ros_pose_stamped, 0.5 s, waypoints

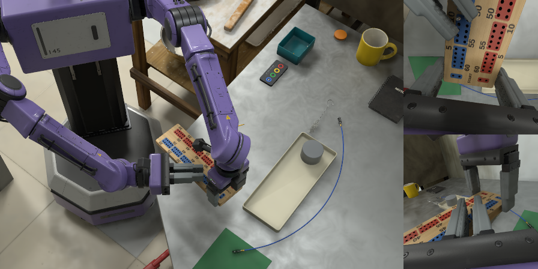R 604 247 162, 20 98 0, 98 -20 1, 13. L 654 306 139, 0 0 -100, -48 88 0, 80. Camera 1282 78 1485, -51 13 -85, 24 97 1
right_pose: {position: {x: 0.6038, y: 0.2473, z: 0.1619}, orientation: {x: -0.546, y: -0.450, z: -0.548, w: 0.446}}
right_gripper: {position: 0.0131}
left_pose: {position: {x: 0.6541, y: 0.3063, z: 0.1391}, orientation: {x: -0.246, y: 0.969, z: -0.001, w: 0.001}}
left_gripper: {position: 0.0797}

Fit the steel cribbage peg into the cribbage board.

right_pose: {position: {x: 0.6036, y: 0.2468, z: 0.1652}, orientation: {x: -0.546, y: -0.449, z: -0.548, w: 0.446}}
right_gripper: {position: 0.0001}
left_pose: {position: {x: 0.6534, y: 0.3061, z: 0.1398}, orientation: {x: -0.246, y: 0.969, z: -0.002, w: -0.002}}
left_gripper: {position: 0.0695}
